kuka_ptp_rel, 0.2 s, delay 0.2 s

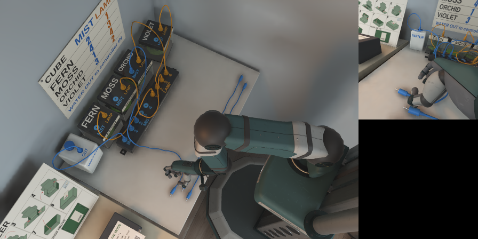R joints -33 66 131 -67 42, 399 257 40, 5 52 -85, 100 0 6, 17, tips 17 23 107, 17 67 108, 6 44 74. Torso joints 725. Base. Camera 253 470 1361, 19 -31 -93, -83 -56 2

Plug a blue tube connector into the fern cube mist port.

PTP_REL {A1 0.29, A2 0.11, A3 0.43, A4 -0.24, A5 0.32}
GRIP(12.9)
SET_thumb({thumb_x 0.0, thumb_y 1.5, thumb_z -1.2})
SET_index({index_x -0.4, index_y -1.1, index_z -0.1})
SET_middle({middle_x 0.0, middle_y -0.1, middle_z -1.0})
